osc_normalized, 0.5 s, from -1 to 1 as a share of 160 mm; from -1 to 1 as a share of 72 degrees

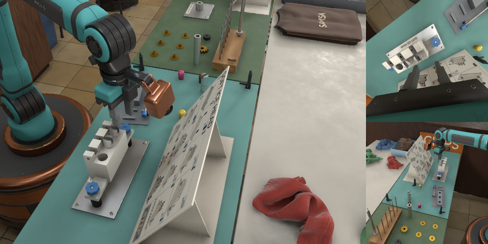R 689 -225 976, 0 -1 -100, 19 98 -1, 40. Camera 1050 -754 1572, -25 67 -70, 93 36 0

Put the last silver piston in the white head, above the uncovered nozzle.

[0.191, 0.707, -0.116, 0.003, -0.003, -0.484, 0.27]
